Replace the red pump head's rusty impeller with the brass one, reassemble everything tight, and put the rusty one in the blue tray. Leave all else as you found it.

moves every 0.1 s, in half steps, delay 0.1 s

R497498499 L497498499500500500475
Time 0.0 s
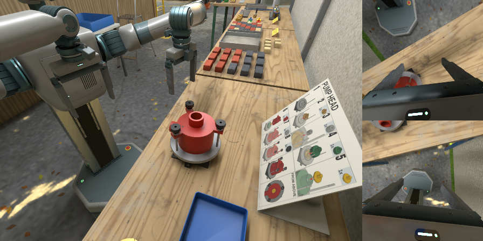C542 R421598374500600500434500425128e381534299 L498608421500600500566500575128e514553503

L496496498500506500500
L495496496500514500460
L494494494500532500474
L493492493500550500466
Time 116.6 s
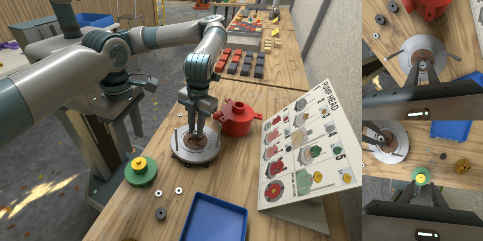C542 R462603335500600500465500406050e406551274 L510627367500600500584500445024e529558450

L496498498499348498500
L496498498500348500500
L496498498500348500500e492476495
L498498497499350498500
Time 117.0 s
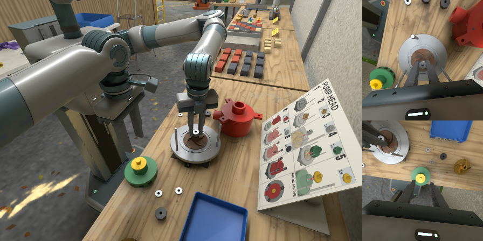C542 R462603335500600500465500406050e406551274 L510627368500600500596500529024e528554450

L498498497499350498500
L499498498499348498500e490470495
L499494498499348498500
L499490498499348498500
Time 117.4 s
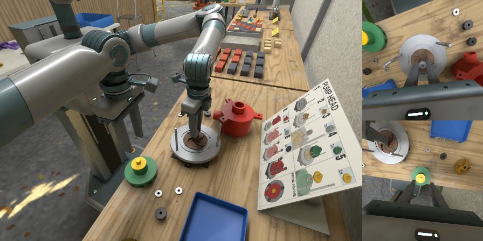C542 R462603335500600500465500406050e406551274 L509627367500600500540500592024e526549450

L499488498500348500500e486462493
L499488498500348500500e483458492
L499488498500350500500e482456490
L499488498502352499500
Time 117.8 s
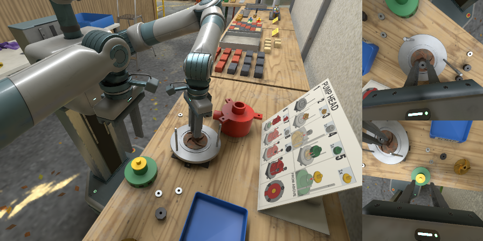C542 R462603335500600500465500406050e406551274 L509627367500600500455500590024e524543450

L497488499500388500500
L498490501499434498500
hold
hold
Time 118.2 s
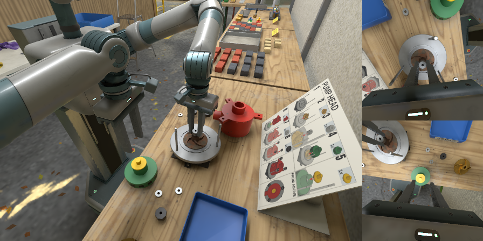C542 R462603335500600501465501406050e406551274 L510626367500600500413500550024e522537448

L498498501500498500500
hold
hold
L498490501
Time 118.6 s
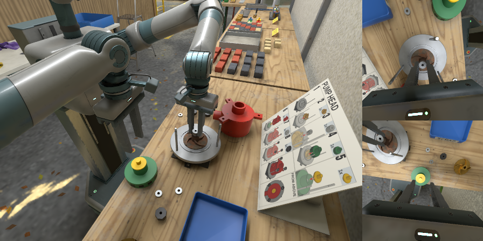C542 R462603335500600501465501406050e406551274 L510626367500600500412500548024e522537448

R499498503 L499480503
R507496507 L501460513
R516494514 L507446529
R533490526 L515438557
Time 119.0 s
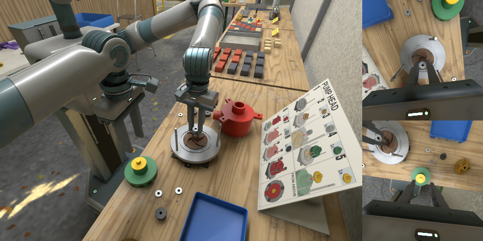C542 R463603335500600501465501406050e406551274 L510622368500600500412500548024e521536449

R551486538 L522438586
R575484554e585480543 L530442612e508474612
R594484568e601478556 L536448629501500502500e506478627
R609490577e614482569 L539454637
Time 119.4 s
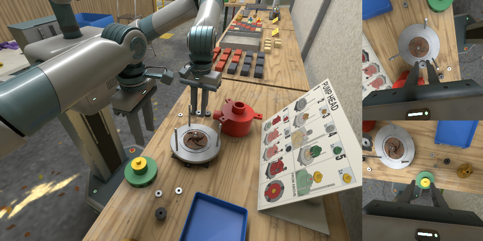C542 R472601342500600501465500406050e415549278 L514612382501600499412501548024e522531463

R618498583e618486579 L539460641
R621514584 L536466636
R618528583499500498500 L533470629
R608552575 L528476610
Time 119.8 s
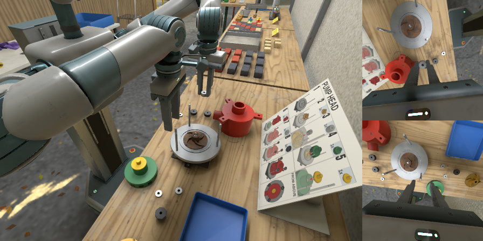C542 R492602356499600500465500406050e434545291 L520606405500600499412500548024e522529487

R595576565 L523480590
R571598547 L514486562
R546610530 L509490540
R523606514 L503494519
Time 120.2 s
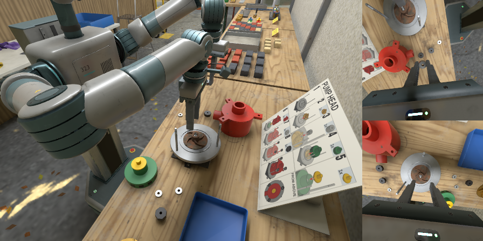C542 R508615366499600500465499406050e450552303 L524603420500600500412500548024e520531504

R508592505e514554500
R500566500e505534497
R496542500e503524498
R497522499
